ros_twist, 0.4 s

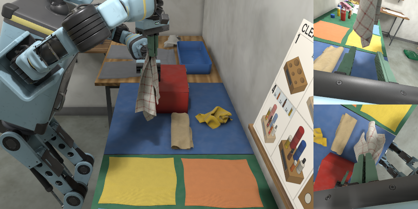R 457 -170 401, 1 -2 -100, -76 -65 1, 2. L 432 39 207, 2 -98 -20, -100 -2 1, 39. Base. Camera 473 -1208 769, 0 87 -48, 100 0 0

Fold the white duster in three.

right_twist: {linear: {x: 0.000, y: 0.000, z: -0.001}, angular: {x: 0.01, y: 0.00, z: -0.58}}
right_gripper: {position: 0.000}
left_twist: {linear: {x: -0.019, y: -0.031, z: -0.001}, angular: {x: 0.00, y: 0.00, z: 0.17}}
left_gripper: {position: 0.039}
cmd_vel: {linear: {x: 0.000, y: 0.000}, angular: {z: 0.000}}
